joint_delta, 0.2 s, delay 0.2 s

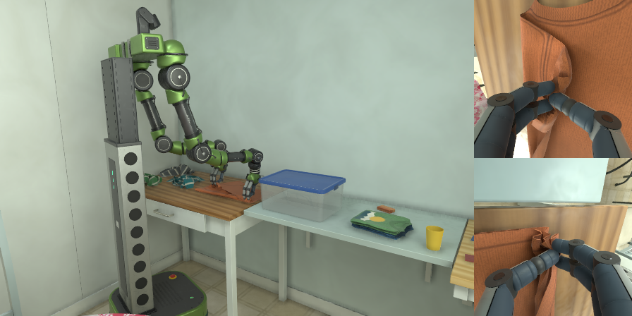R joints 1 11 75 7 -81 154, 469 -240 807, -51 -17 -84, -76 -38 53, 0, tips 0 -2 139, 12 7 144, -12 8 145. L joints -17 8 82 -2 -83 -148, 441 67 826, -51 -17 -84, 82 20 -54, 0, tips 0 3 140, 12 -6 144, -12 -5 143. Torso joints 713. Base. Camera -574 -1734 1400, 54 82 -20, 83 -55 -2

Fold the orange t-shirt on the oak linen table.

R494519465489493508500t500526481i500473484m500472483 L513529429517523486500t500471478i500527483m500525485 B500500500
